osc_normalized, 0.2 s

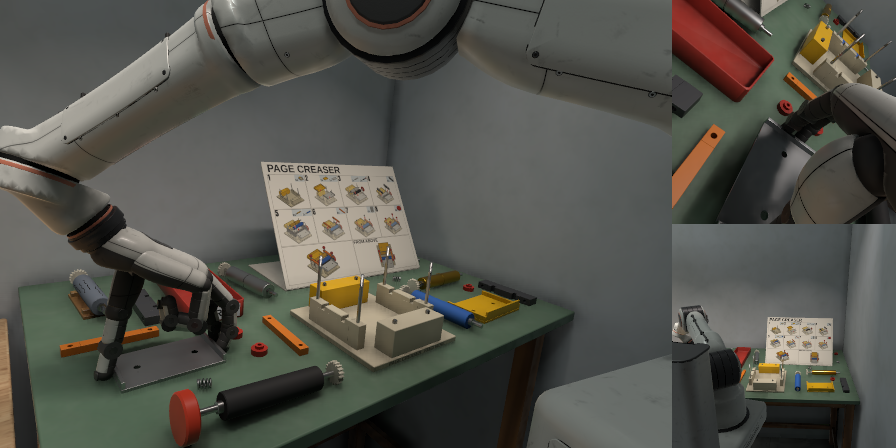R 601 389 19, -5 -3 -100, 21 -98 2, 135, tips 21 -13 176, 34 144 178, 9 144 178, -14 57 87, -30 57 78. Base. Camera 14 437 335, 87 -45 -20, -44 -89 8

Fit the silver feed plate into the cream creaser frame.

[0.000, 0.000, 0.000, 0.000, 0.000, 0.000, -0.76, 0.000, 0.000, 0.000, 0.000, 0.000, 0.000, 0.000, 0.000, 0.000, 0.001, 0.006, -0.017, -0.006, 0.005, -0.010, 0.000, 0.000, 0.000]
